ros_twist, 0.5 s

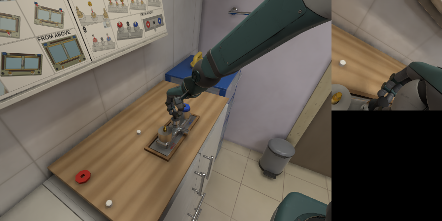R 507 -214 157, 2 -1 -100, 89 -46 3, 16, tips 15 30 124, 24 61 126, 6 62 125. Base. Camera 268 228 553, 43 -67 -61, -85 -52 -2

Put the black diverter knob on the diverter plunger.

twist: {linear: {x: -0.002, y: 0.001, z: -0.004}, angular: {x: 0.00, y: 0.00, z: 0.00}}
gripper: {position: 0.029}
thumb: {thumb_x: -0.001, thumb_y: -0.033, thumb_z: 0.006}
index: {index_x: 0.002, index_y: 0.026, index_z: 0.003}
middle: {middle_x: 0.000, middle_y: 0.025, middle_z: 0.004}
cmd_vel: {linear: {x: 0.000, y: 0.000}, angular: {z: 0.000}}
